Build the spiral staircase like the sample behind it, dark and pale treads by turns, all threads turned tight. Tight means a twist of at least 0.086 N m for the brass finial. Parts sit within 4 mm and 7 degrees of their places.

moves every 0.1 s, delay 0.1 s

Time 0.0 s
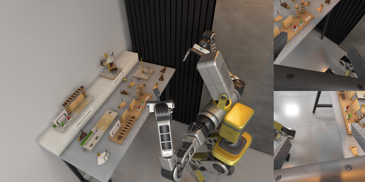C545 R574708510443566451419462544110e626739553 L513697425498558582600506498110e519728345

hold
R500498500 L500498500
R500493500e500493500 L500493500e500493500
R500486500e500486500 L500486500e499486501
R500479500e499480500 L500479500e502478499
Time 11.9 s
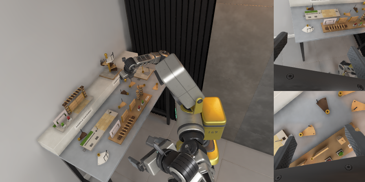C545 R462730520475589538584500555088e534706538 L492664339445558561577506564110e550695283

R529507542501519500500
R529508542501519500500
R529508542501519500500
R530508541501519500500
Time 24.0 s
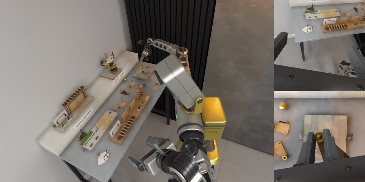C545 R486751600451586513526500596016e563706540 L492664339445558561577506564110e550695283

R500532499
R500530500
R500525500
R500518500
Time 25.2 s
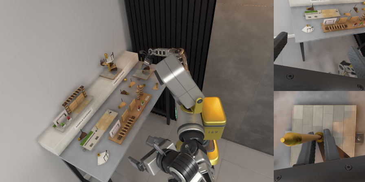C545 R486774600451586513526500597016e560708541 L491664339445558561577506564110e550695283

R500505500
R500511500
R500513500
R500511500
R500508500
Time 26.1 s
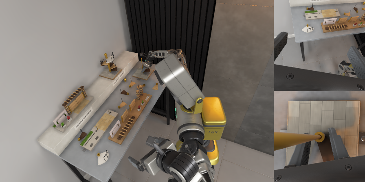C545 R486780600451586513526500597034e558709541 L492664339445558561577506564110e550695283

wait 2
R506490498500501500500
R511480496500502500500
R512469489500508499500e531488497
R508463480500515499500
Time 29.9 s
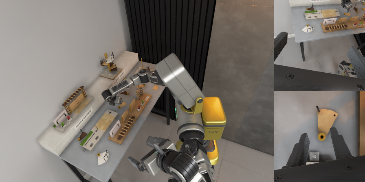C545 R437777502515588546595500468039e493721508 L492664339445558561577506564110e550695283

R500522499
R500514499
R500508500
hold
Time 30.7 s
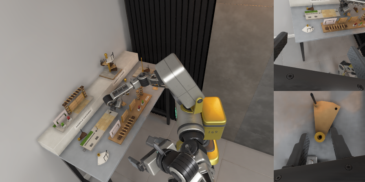C545 R436788502516588545594500467017e493726506 L492664339445558561577506564110e550695283

hold
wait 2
R500489501
R502476503
R506463512
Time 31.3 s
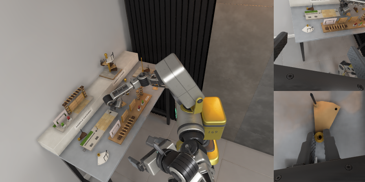C545 R436784502516588545594500467016e493723507 L491664339445558561577506564110e550695283

R511458522500501500500
R515457531e517474528
R517460535e518470527
R519463538500502499500e521471526
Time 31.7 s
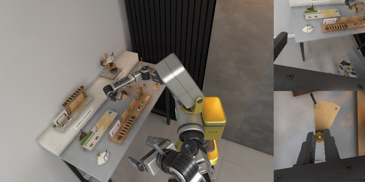C545 R441769510515588545594501466016e498716515 L491664339445558561577506564110e550695283

R520466539e524472523
R520469541e526477522
R521470542500501500500
R522473543
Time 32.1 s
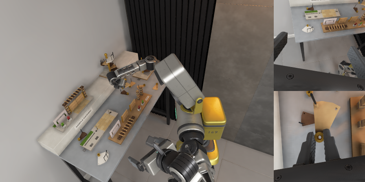C545 R449754527517588545594500465016e508705526 L492664339445558561577506564110e550695283

R522475544500501500500
R522477546
R522479547501501500500
R523482547
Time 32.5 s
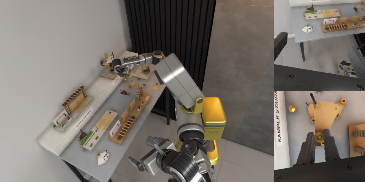C545 R460742548517588544593500463016e523702534 L492664339445558561577506564110e550695283

R523484548500501500500
R523487549500501500500
R524490549501501500500
R524493549501501500500
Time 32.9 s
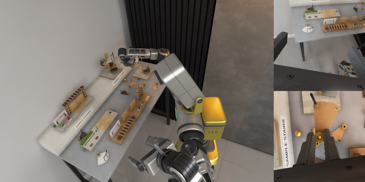C545 R470737566518588544593500462016e530702537 L492664339445558561577506564110e550695283

R524496549
R525499550500501500500
R524502548501501500500
R520505541501501500500
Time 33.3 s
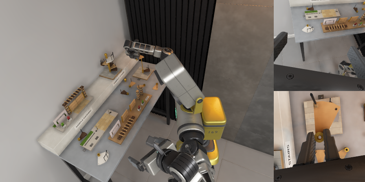C545 R481735587519588543592500461016e536702539 L492664339445558561577506564110e550695283

R515506532
R508504518
hold
hold
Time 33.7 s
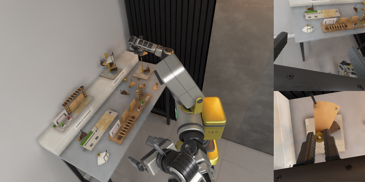C545 R488737601519588544592500460016e537703539 L492664339445558561577506564110e550695283

hold
R499506499500501500500
R499512499
R499513499500501500500
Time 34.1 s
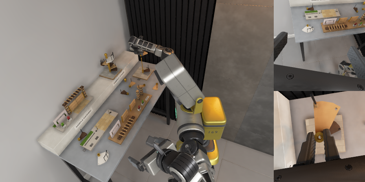C545 R488738601520588544591500459016e537703539 L492664339445558561577506564110e550695283

R500510500
R500509500
R500510500
R500515500
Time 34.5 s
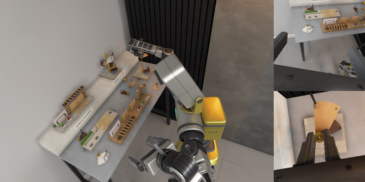C545 R487743601520588544591500459016e538704539 L492664339445558561577506564110e550695283

R500520500
R499526499e502502500
R499530499
R499531500
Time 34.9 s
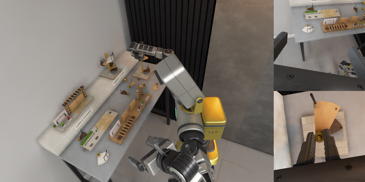C545 R488751601520588544591500459016e539706540 L492664339445558561577506564110e550695283

R500530500
R499525500
R499519499
R499513499
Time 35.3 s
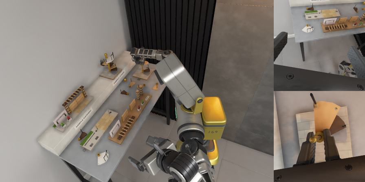C545 R488763601520588544591500459016e538708539 L492664339445558561577506564110e550695282

R499510499
R499510500
R499509500
R500506500
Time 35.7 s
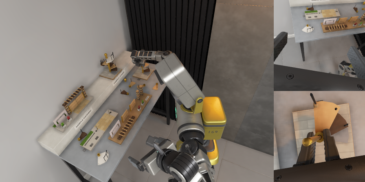C545 R488769601520588544591500458016e537710539 L492664339445558561577506564110e550695282

hold
hold
hold
R499505499
R499510499
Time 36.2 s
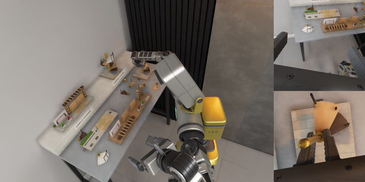C545 R488770601520588544591500459016e537710539 L492664339445558561577506564110e550695282

R499513500
R499511500
R499507499
R499504499500500501518
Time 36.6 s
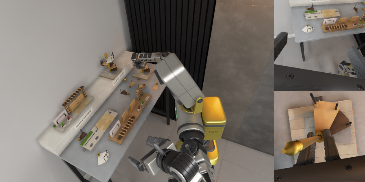C545 R488775601520588544591500459016e536711539 L492664339445558561577506564110e550695282

R499502500
R500501500
hold
R501500500
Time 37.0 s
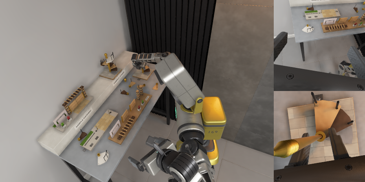C545 R487776600519588544591501459034e536711539 L492664339445558561577506564110e550695282

hold
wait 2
R497492493
R492485484500498500500
R485481472500493500500
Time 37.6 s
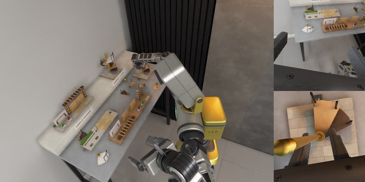C545 R487775599519588544591501459034e537711539 L491664339445558561577506564110e550695282

R479481463500487500500
R473484457500484500500
R470488456499484499500
R468491455499484499500
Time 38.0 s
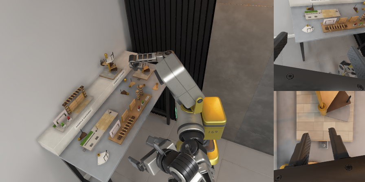C545 R476767583510588547597501477034e540709540 L492664339445558561577506564110e550695283

R468493455499484500500e488495497 Le500501500
R468494456500484500500
R468494456500484500500
R468494455499484500500
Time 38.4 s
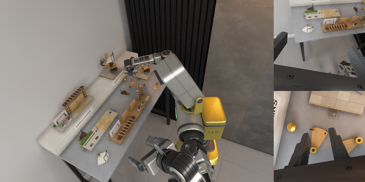C545 R464764566501588548600501498034e535707539 L492664339445558561577506564110e550695283

R468494455499484500500
R467495455499483500500
R467495455500483500500
R467495455500484500500e474494487
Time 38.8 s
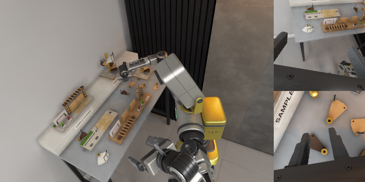C545 R448761545488588545597500525034e523707535 L492664339445558561577506564110e550695283

R467495455499484500500
R467494456499484500500
R468495455500483500500
R468496455500483500500
